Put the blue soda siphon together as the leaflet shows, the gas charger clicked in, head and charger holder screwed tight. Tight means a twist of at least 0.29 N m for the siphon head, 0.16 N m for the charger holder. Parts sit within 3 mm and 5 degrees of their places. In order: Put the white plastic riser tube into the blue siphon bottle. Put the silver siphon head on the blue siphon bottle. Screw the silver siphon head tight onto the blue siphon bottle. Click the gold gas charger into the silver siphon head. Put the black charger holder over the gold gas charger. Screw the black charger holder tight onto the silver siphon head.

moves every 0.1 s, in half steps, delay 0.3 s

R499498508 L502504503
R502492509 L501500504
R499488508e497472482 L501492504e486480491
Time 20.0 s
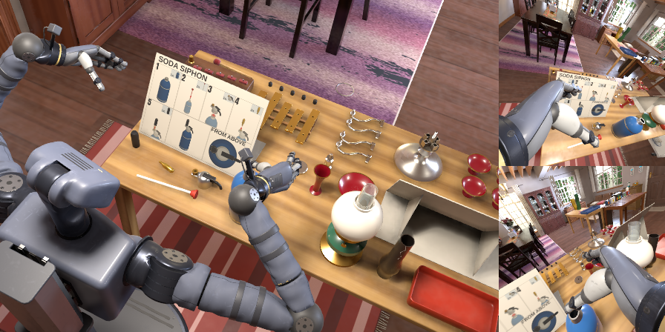C554 R535763450491557582598490518096t515488623i521606624m504606625r487607622l472604602e554780351 L423746505575556466465489407096t515512623i521394624m504394625r487393622l472396602e328780489

R499480508e495460479 L502482503e486470491
R500470507e495450476 L501472502e486462491
R499464508e497450485 L501464502e487456492
R498454507e498450491 L501458504e489452495
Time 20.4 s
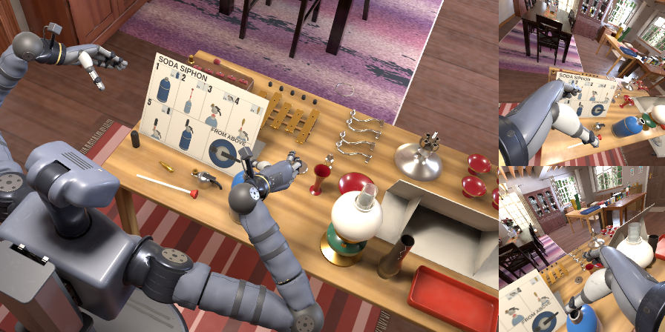C554 R536760450491557582598491518096t515488623i521606624m504606625r487607622l472604602e555779352 L423744505575556466465489407096t515512623i521394624m504394625r487393622l472396602e328778490

R500458507e496446488 L501460504e490454493
R500458507e497444482 L501460504e487452492
R500464507e495442476 L502466503e485454489
R500462507e496444478 L501464502e486454491
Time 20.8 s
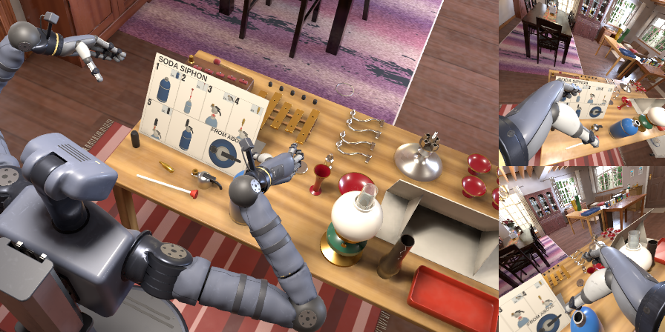C554 R535751450491557582598490518096t515488623i521606624m504606625r487607622l472604602e555772354 L423735505575556466465489407096t515512623i521394624m504394625r487393622l472396602e329770490

R499462508e496444478 L501464502e486454491
R500460507e494440475 L501462504e484452492
R500462507e493436470 L501464504e483450490
R499460506e494436472 L502462503e483450490
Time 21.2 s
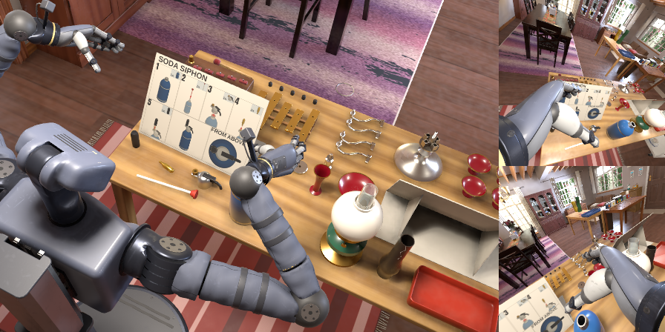C554 R535743450491557582598490518096t515488623i521606624m504606625r487607622l472604602e555764355 L423727504575556466465489407096t515512623i521394624m504394625r487393622l472396602e329761490

R499460506e495440476 L502462503e486452491
R500460507e495442476 L501462504e484452492
R502466509e494444475 L501468504e482456489
R500462507e494440472 L501464504e483452490
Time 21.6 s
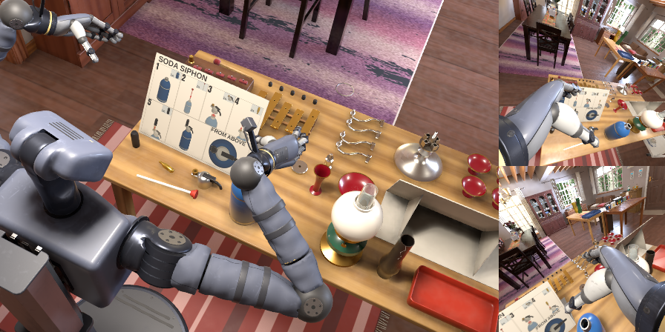C554 R535734450491557582598490518096t515488623i521606624m504606625r487607622l472604602e555755355 L423718504575556466465489407096t515512623i521394624m504394625r487393622l472396602e329753490

R500460507e495440474 L502462503e486452491
R500460507e495442474 L502464503e483454490
R500460507e495440474 L502462503e483452490
R500464507e494442472 L501466504e483454490
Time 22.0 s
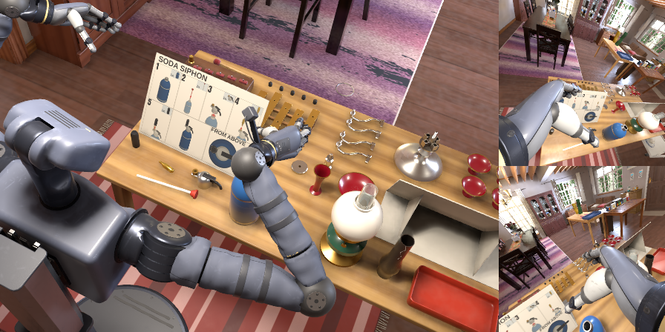C554 R535725450491557582598490518096t515488623i521606624m504606625r487607622l472604602e555747355 L423709504575556466465489407096t515512623i521394624m504394625r487393622l472396602e329744490

R500466507e494446472 L501468504e483458490
R500460507e495440474 L501462504e485454489
R500458507e495436474 L502460503e482450489
R500464507e494442472 L502466503e482454489
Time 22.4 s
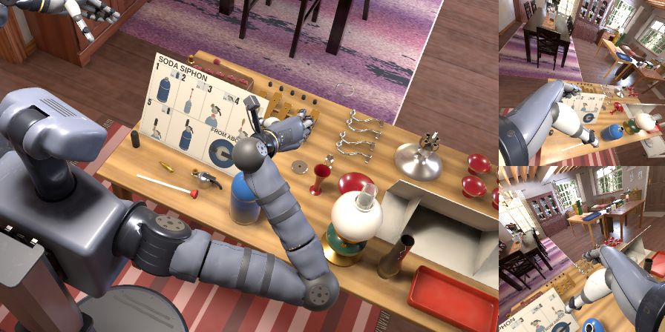C554 R535717450491557582598491518096t515488623i521606624m504606625r487607622l472604602e555740355 L423701505575556466465489407096t515512623i521394624m504394625r487393622l472396602e329737490

R500462507e493440470 L501464504e482454489
R500456507e495434469 L501458504e482448489
R500458507e494436472 L501460504e482450489
R500462507e494434468 L501464504e479450485
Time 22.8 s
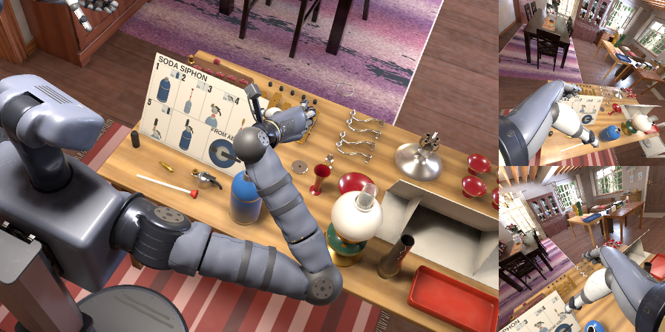C554 R535709450491557582598491518096t515488623i521606624m504606625r487607622l472604602e555731355 L423694505575556466465489407096t515512623i521394624m504394625r487393622l472396602e329728490

R500468507e491430457 L502470503e477454485
R499476508e491438457 L502480503e477464485
R499486508e492456466 L502490503e479474485
Re493468470 L501496504e481484487
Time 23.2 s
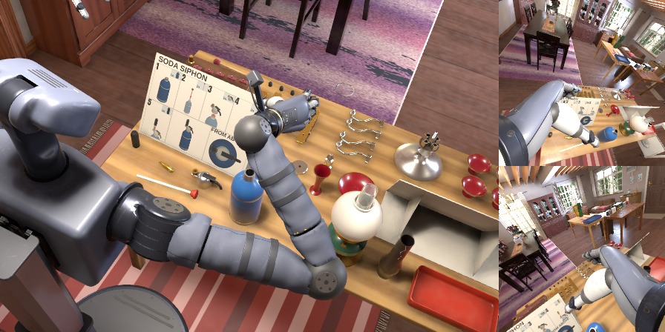C554 R536701450491557582598490518096t515488623i521606624m504606625r487607622l472604602e555722354 L423685505575556466465489407096t515512623i521394624m504394625r487393622l472396602e329719490

hold
hold
hold
hold
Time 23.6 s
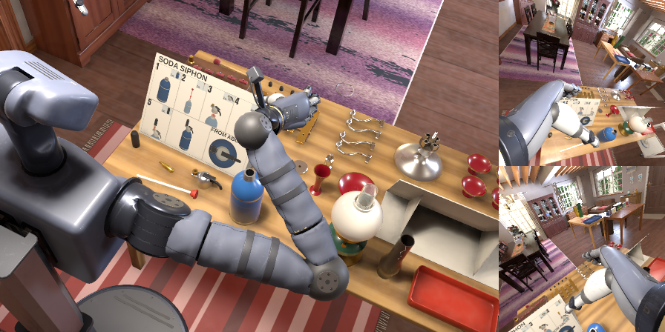C554 R535700449491557582598490518096t515488623i521606624m504606625r487607622l472604602e555719353 L423684504575556466465489407096t515512623i521394624m504394625r487393622l472396602e328718490

B500500497
B500500486
B500500470
L505500504 B500500455
R505498506 B500500443
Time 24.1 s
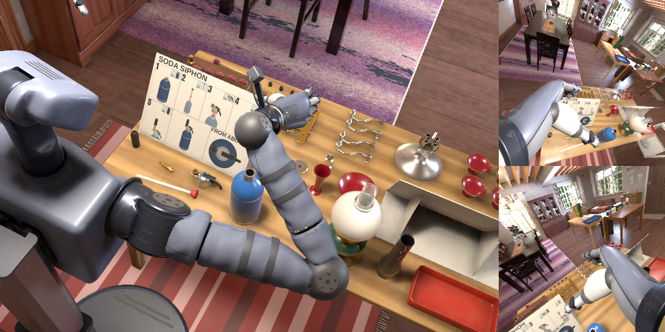C554 R536700448492557582598490516096t515488623i521606624m504606625r487607622l472604602e554719351 L424684504575556464464489407096t515512623i521394624m504394625r487393622l472396602e330718491

L507500502 B500500435
R501496507 B500500431
B500500432
L502500504 B500500437
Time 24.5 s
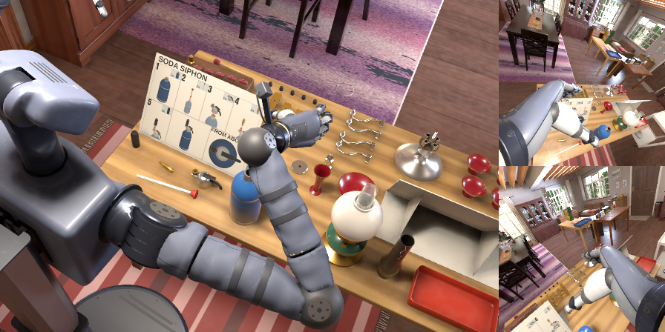C554 R545700431503557582599490503096t515488623i521606624m504606625r487607622l472604602e547719328 L442684502569556455452489413096t515512623i521394624m504394625r487393622l472396602e349718504

B500500447
B500500460
L500500504 B500501475
B501501487
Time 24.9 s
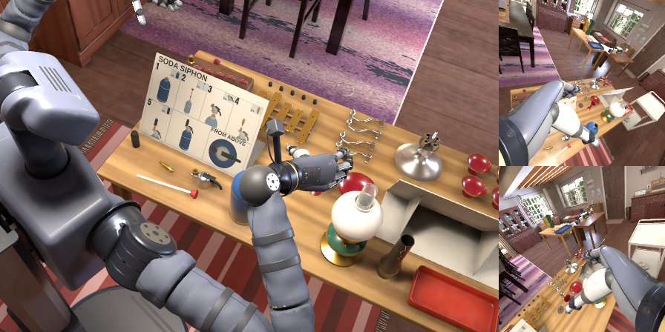C554 R552700404519557580598490483096t515488623i521606624m504606625r487607622l472604602e535718304 L466684495559556442435489425096t515512623i521394624m504394625r487393622l472396602e374718514

R489496510 L488500505
hold
R490498501
R498502496
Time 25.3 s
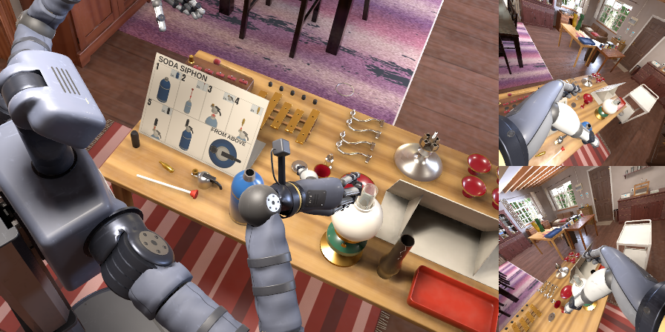C554 R555700396524557579597491477096t515488623i521606624m504606625r487607622l472604602e530717297 L474684492555557438431489429096t515512623i521394624m504394625r487393622l472396602e378717516

R503504495 L503502495
R504506498
hold
hold
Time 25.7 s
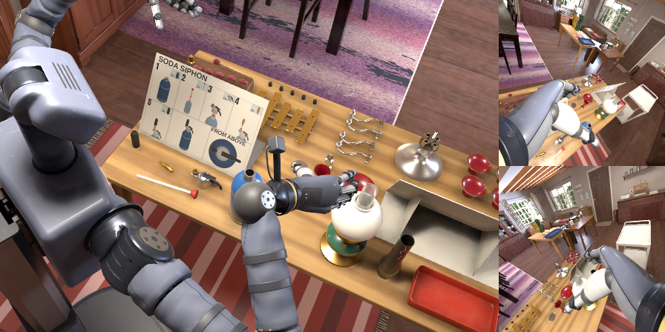C554 R553699396525557579597490477096t515488623i521606624m504606625r487607622l472604602e529716295 L472684491555556438431489429096t515512623i521394624m504394625r487393622l472396602e377717516

hold
R501502505 B500500500
Li499500500m500508500r500503501
Li497500500m500530494r500525500l501510505
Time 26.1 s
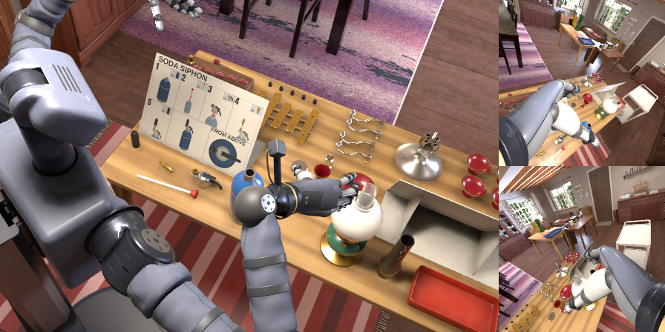C554 R553700396524557579597491477096t515488623i521606624m504606625r487607622l472604602e528714294 L472684492555556438431489429096t515512623i521394624m504394625r487393622l472396602e377717515

Li495500500m501553474r501555484l504540505
Li495500500m502552453r502560458l507562484
Lm502531457r502539446l506553457
Lm501510474l503526456
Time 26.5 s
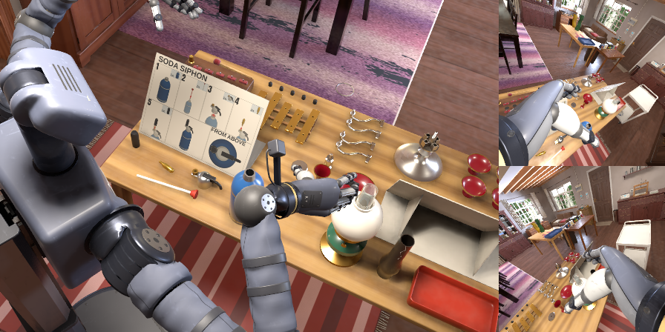C554 R553700395524557579597491477096t515488623i521606624m504606625r487607622l472604602e528714294 L472684491555556438431489429093t515512623i519394624m504414623r487408623l472401605e377717515

Ll500503472
Lr501500496l500500492
Ll501500498
Lr500500499l501500498
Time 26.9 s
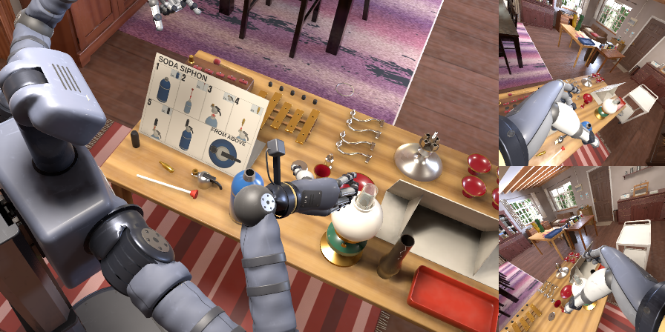C554 R553700395524557579597491477096t515488623i521606624m504606625r487607622l472604602e528714294 L472684491555556438431489429072t515512623i515395624m506456575r490460568l478462564e377717515

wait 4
L501504503
hold
hold
hold
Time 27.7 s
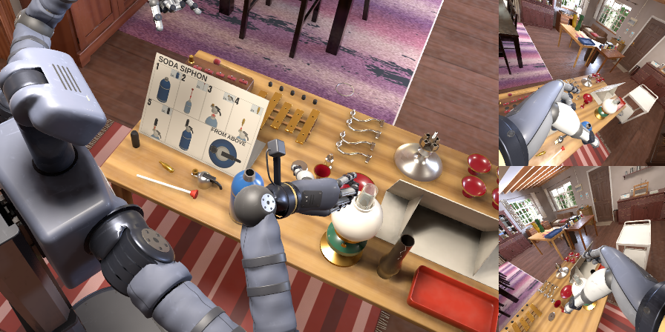C554 R553700395524557579597491477096t515488623i521606624m504606625r487607622l472604602e528714294 L472684491555556438431489429072t515512623i515395624m506456575r490460566l479461560e377717515

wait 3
L504524500504498505500t500494502i500512502
L507548495508496509500t500488502i500517502
L512572491514492512500t500489501i500516501
L516590488518490517500t500489500i500511500
L514596487520490518500t500491500i500511500
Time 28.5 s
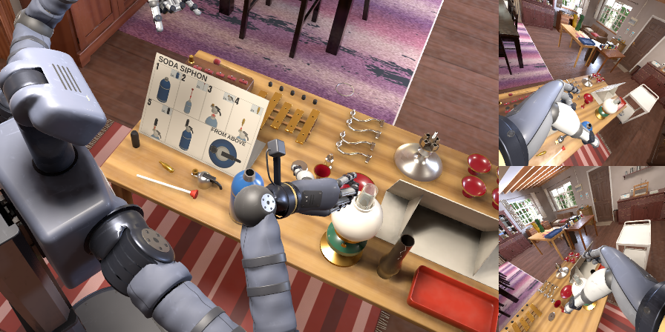C554 R553700395524557579597491477096t515488623i521606624m504606625r487607622l472604602e528714294 L472687491554559440432489428066t515510624i515401625m506456575r490460566l479461560e376718515

L514598487520492518500t500490500i500512500
L515598486519490520500t500489500i500510500
L515598486519490520500t500491500i500505500
L517598487520490518500t500491500i500502500
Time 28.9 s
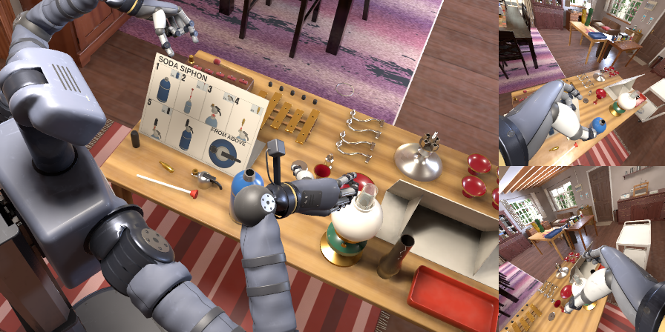C554 R553700395524557579597491477096t515488623i521606624m504606625r487607622l472604602e528714294 L475709488549574454439491421041t515494625i515420626m506456575r490460566l479461560e376721515

L515598486520490518500t500499499i500505499m500500499
L513598485520490518500t500490498i501514497m500500497r500500498l500500498
L513598485520490518500t500497500i499500500m501500500r501500500l500500499
L512598484520490518500t500491499i500505499m500500499r500500499
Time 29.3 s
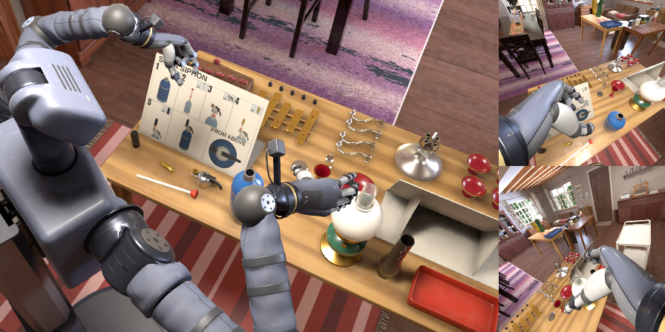C554 R553700395524557579597491477096t515488623i521606624m504606625r487607622l472604602e528714294 L478728485541585467445494417028t515484625i515425626m506456575r490460566l479461560e383726515

L512600484520490518500t500501501i499492502m500500502r500500501l500500501e553528491
L510600483520490518500
R501502505 L508600482520490518500i500495501
L507600481520490518500
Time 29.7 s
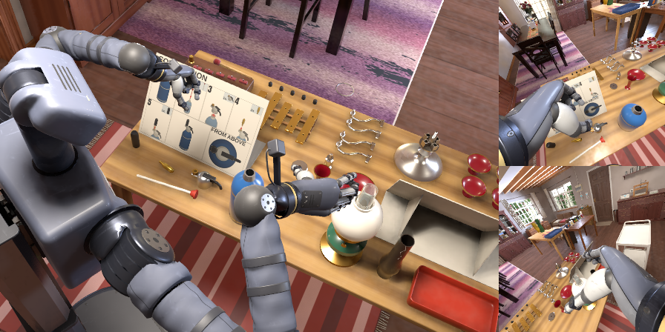C554 R553700395524557579597491477096t515488623i521606624m504606625r487607622l472604602e528714294 L480749482531594482452499412019t515478624i515431625m506457573r490460565l479461559e394733514

L505600480521490516500
L506600478521492516500e555540472
L504600477521492516500e556538467
L503600479521490516500e553540464
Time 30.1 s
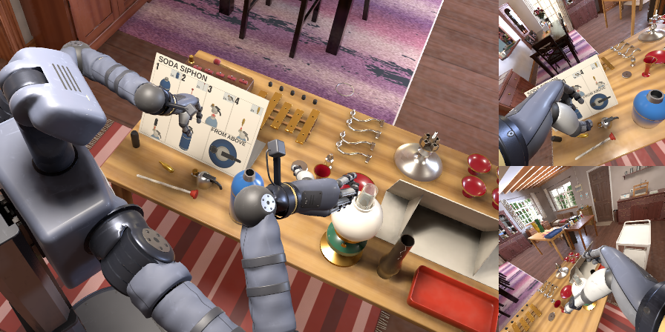C554 R553700395524557579597491477096t515488623i521606624m504606625r487607622l472604602e527714293 L481774478516599500459507409024t515480625i515426626m506457574r490460566l478461560e405744509

L504600477521490516500e566514469
L504602477521490516500e589482473
L505600480521490516500e595476467
L504600481519490515500e583498453
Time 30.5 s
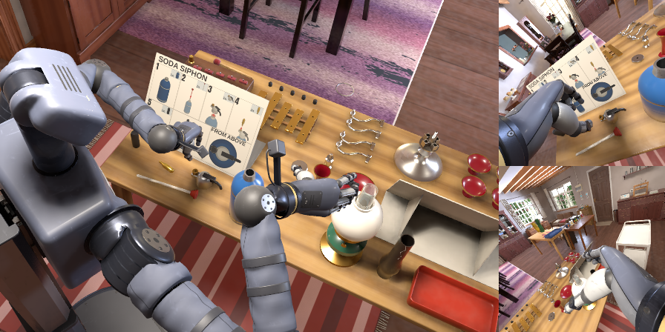C554 R553700395524557579597491477096t515488623i521606624m504606625r487607622l472604602e528714294 L481793473505599514464515408024t515480625i515426626m506457574r490460566l478461560e418750502

L504600481517492514500e561524443
L502596485514492512500e537540443
L501590491510494510500e520542449
L503568499
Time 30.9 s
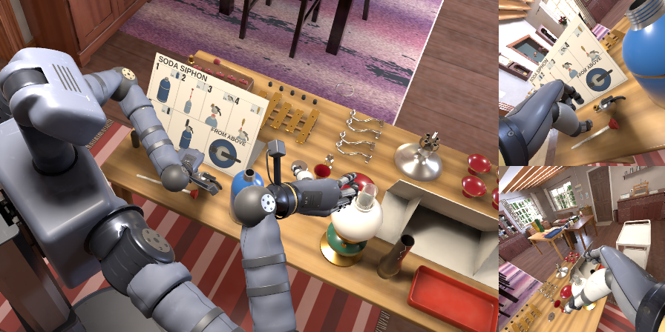C554 R553700395524557579597491477096t515488623i521606624m504606625r487607622l472604602e528714294 L482817469490595531468526409024t515480625i515426626m506457574r490460566l478461560e436750493

L503544506
L502522508
hold
hold
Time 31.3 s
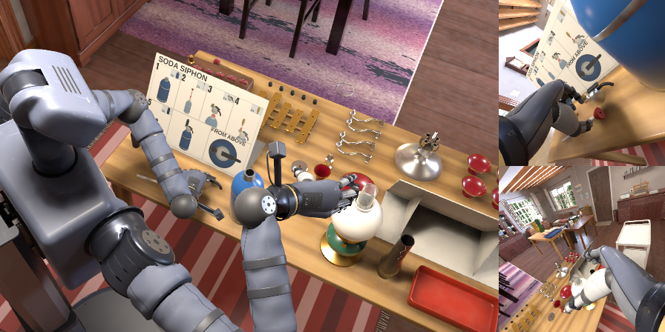C554 R553700394524557579597491477096t515488623i521606624m504606625r487607622l472604602e528714294 L482830467484592535470529409024t515480625i515426626m506457574r490460566l478461560e439758485

L499506509
hold
hold
L501508510
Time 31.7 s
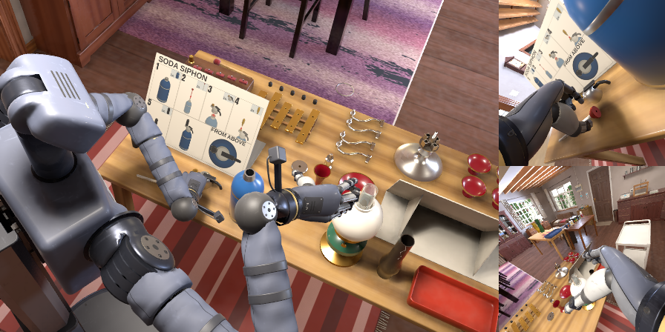C554 R553701392524556579597491477096t515488623i521606624m504606625r487607622l472604602e529716295 L482831467485592535469529409024t515480625i515426626m506457574r490460566l478461560e438757486

L502510513
L501510514
R500486544 L501510510
hold
